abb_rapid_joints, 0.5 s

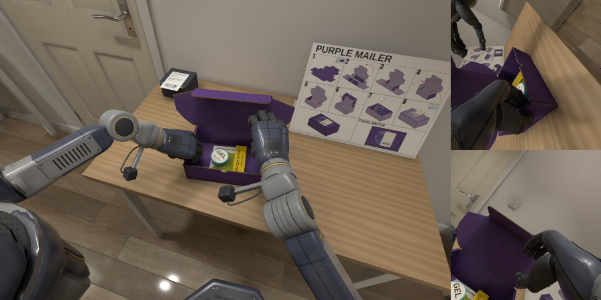R joints 29 9 -73 119 -36 -47 40, 482 24 976, 71 23 -66, 64 17 75, 40, tips 15 20 124, 21 75 125, 4 76 125, -13 75 122, -28 76 110. L joints 74 67 -97 101 91 -51 -71, 469 208 841, 38 2 -93, -11 99 -3, 5, tips 15 -37 124, 21 -56 125, 4 -58 125, -12 -59 121, -29 -53 109. Torso joints 531. Base. Head 12 52. Camera 105 17 1385, 60 13 -79, 21 -98 0
T_ROB_R: MoveAbsJ [29.3,9.0,-73.3,119.2,-36.4,-47.1,40.1], vmax, fine, tool0;
T_ROB_R: g_MoveTo 40.3;
T_ROB_R: Set_thumb [14.9,19.8,124.1];
T_ROB_R: Set_index [21.4,74.6,125.1];
T_ROB_R: Set_middle [3.8,75.6,125.0];
T_ROB_R: Set_ring [-12.6,75.1,121.6];
T_ROB_R: Set_little [-27.9,76.2,109.6];
T_ROB_L: MoveAbsJ [73.7,67.4,-97.1,101.4,91.4,-50.6,-70.9], vmax, fine, tool0;
T_ROB_L: g_MoveTo 5.2;
T_ROB_L: Set_thumb [15.4,-36.9,124.0];
T_ROB_L: Set_index [21.3,-56.5,124.9];
T_ROB_L: Set_middle [4.3,-57.8,125.2];
T_ROB_L: Set_ring [-12.5,-59.2,121.2];
T_ROB_L: Set_little [-28.6,-53.3,109.5];
Set_torso [531.0];
Set_base [0.0,0.0,0.0];
Set_head [12.0,51.9];

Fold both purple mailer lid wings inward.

T_ROB_R: MoveAbsJ [35.4,27.1,-60.4,126.0,6.5,-73.0,34.0], vmax, fine, tool0;
T_ROB_R: g_MoveTo 40.4;
T_ROB_R: Set_thumb [15.0,19.5,124.1];
T_ROB_R: Set_index [21.3,74.2,125.1];
T_ROB_R: Set_middle [3.8,74.6,125.5];
T_ROB_R: Set_ring [-12.6,74.5,121.6];
T_ROB_R: Set_little [-28.0,76.3,109.6];
T_ROB_L: MoveAbsJ [73.6,67.3,-97.2,101.2,91.4,-50.7,-70.9], vmax, fine, tool0;
T_ROB_L: g_MoveTo 0.0;
T_ROB_L: Set_thumb [17.9,-50.1,119.0];
T_ROB_L: Set_index [20.8,-50.3,122.8];
T_ROB_L: Set_middle [3.8,-54.0,123.6];
T_ROB_L: Set_ring [-12.3,-57.5,121.1];
T_ROB_L: Set_little [-28.0,-53.5,109.5];
Set_base [-0.1,0.0,0.0];
